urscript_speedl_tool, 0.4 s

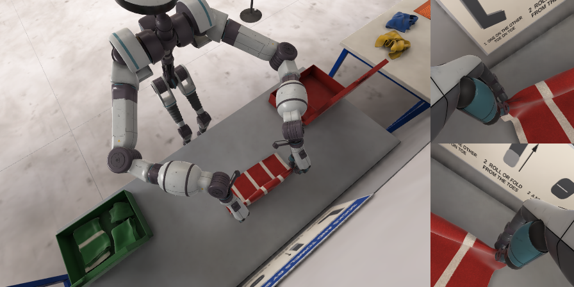R 39 1058 128, -1 100 3, 58 3 -81, 0, tips 20 44 153, 30 63 155, 5 63 154. L 341 1056 346, -1 100 3, -59 -3 81, 0, tips 24 -51 151, 28 -74 154, 6 -69 153. Base. Camera 1988, -6 90 42, 100 7 0

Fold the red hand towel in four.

speedl(in_tool([0.000, -0.078, 0.013, 0.07, 0.01, 0.00]), a=5) # right
rq_move(255) # right
set_thumb([0.000, 0.000, 0.000]) # right
set_index([0.000, 0.000, 0.000]) # right
set_middle([0.000, 0.000, 0.000]) # right
speedl(in_tool([0.000, 0.078, 0.014, -0.07, 0.01, 0.00]), a=5) # left
rq_move(255) # left
set_thumb([0.000, 0.000, 0.000]) # left
set_index([0.000, 0.000, 0.000]) # left
set_middle([0.000, 0.000, 0.000]) # left
set_base([0.000, 0.000, 0.000])
